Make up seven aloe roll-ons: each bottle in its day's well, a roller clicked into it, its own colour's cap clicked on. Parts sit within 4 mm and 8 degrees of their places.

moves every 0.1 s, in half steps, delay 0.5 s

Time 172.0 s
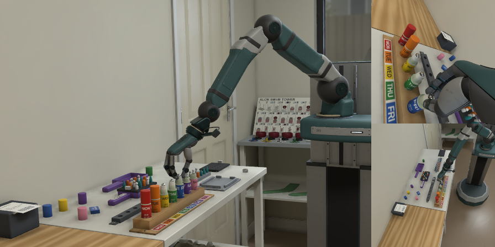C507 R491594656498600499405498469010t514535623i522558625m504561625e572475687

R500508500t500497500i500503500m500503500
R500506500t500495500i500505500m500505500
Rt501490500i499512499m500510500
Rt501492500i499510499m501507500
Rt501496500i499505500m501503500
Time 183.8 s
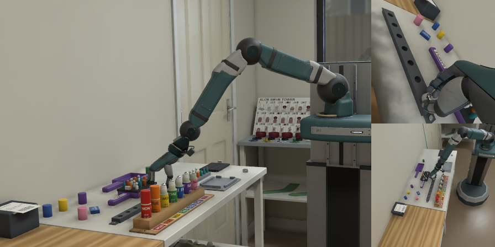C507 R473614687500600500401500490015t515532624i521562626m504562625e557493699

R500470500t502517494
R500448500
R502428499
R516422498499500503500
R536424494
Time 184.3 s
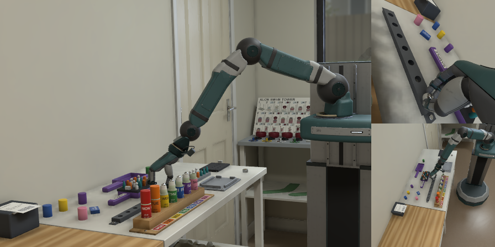C507 R473614687500600500401500490010t515535624i521561625m504560624e557493699

R563436490499496503500
R583448486t502520492i499484494m500494498
R591462484500494500500t503523491i499482493m500493497
R587474486500494500500t503525489i499480492m500492497
R575488487
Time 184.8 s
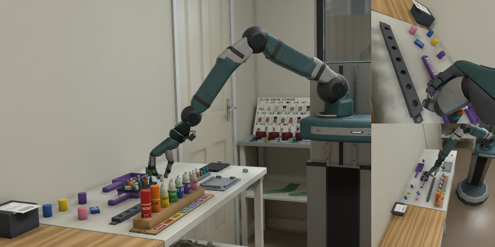C507 R474600687499600500400499490010t515535624i521561625m504560625e563483700

R560500488499496498500i498481492
R537510491t503522491i498483493m501493497
R520514496t503517494i498486495m501495498
R506510498t503517494i499486495
hold
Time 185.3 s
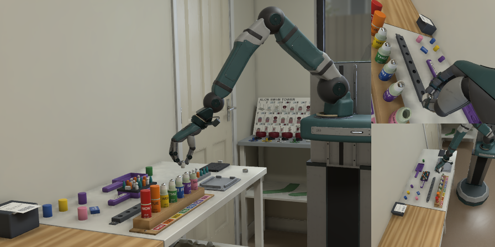C507 R496588683497600500401497486009t515535624i522560625m504559625e577467699

hold
hold
R499514498500498500500
R498524496t503519493i499485494
R499528498
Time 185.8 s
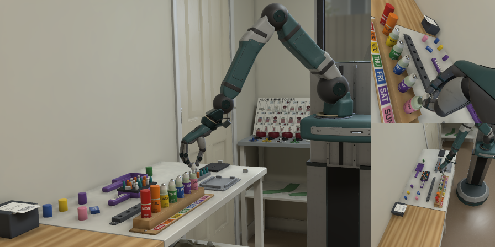C507 R503589682497600499401497485010t515535624i521560626m504560625e580464698

R500524500
R500522500
R500520500
R502524499t503521492i499484494
R500530500t504524490i498483493m500494497
R500530500t503527488i498481492m500492496
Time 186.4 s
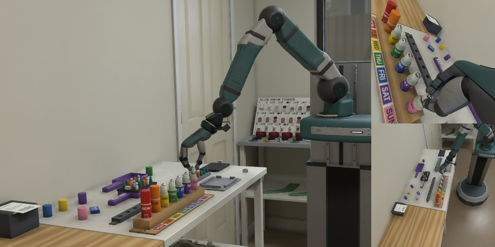C507 R503593681498600500401498484010t515535624i522560625m504560625e577466697

R502526499501498497500t504528488
R502518499i499480492
R502506499
R502498499
R502492499
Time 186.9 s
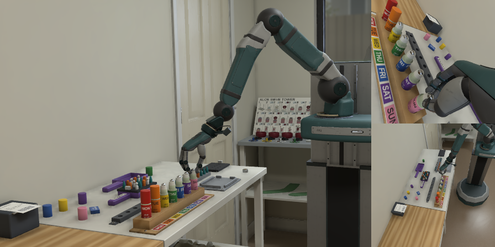C507 R502596682496600499401496484010t515534624i522560625m504559624e575468697

R500490500
R500492500t503521492i497484494m501494498
Rt503518493i497486494
R500498500
Rt504518494
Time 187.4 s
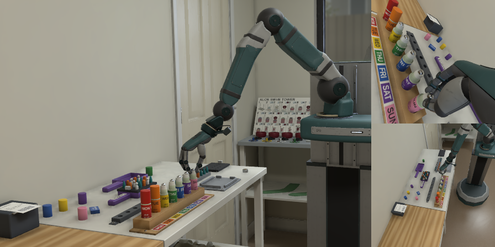C507 R503595682497600500401497483009t515535623i523559625m504559624e576468697

hold
hold
Rt504520493i498486495
Rt503516494i498489496m500496498
R500504500t501506498i499496498m500498499
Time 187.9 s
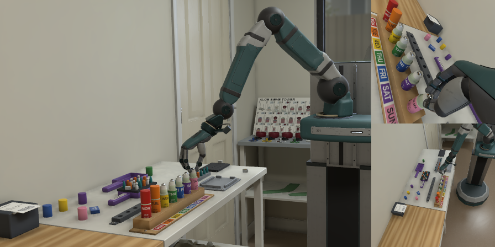C507 R503594681497600500401497483009t514535623i522560625m504560625e577467697

R500508500t500499500i501500500m500501500
Rt500497500i501502500m500503500
Rt500495500i500504500m500505500
Rt500490500i499509500m500510500
Rt501492500m500508500
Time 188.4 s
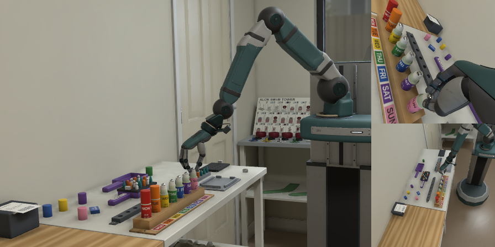C507 R503594681497600500401497483010t514535624i522560625m504559625e577467697

Ri499504500
Rm500501501
Rt500497501i500503500m500503501
R499486503i500503500
R497472508500502500500t500498500
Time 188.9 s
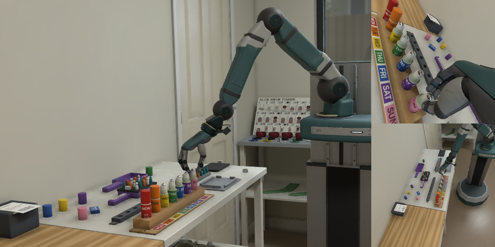C507 R503595681497600500401497483022t514529624i522566625m504566625e576467697

R486464529500508500500
R475468556500512500500
R462484581500518500500
R453500597500520500500
R450510605501522502500
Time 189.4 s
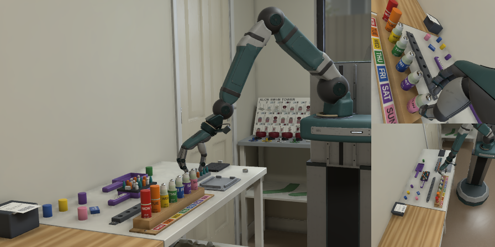C507 R503594682497600500401497483035t515522625i521572626m504572626e577467697

R451512607501522502500
R451512608499522503500
R451512608502520504500
R451510608502518504500
R453510608502518504500
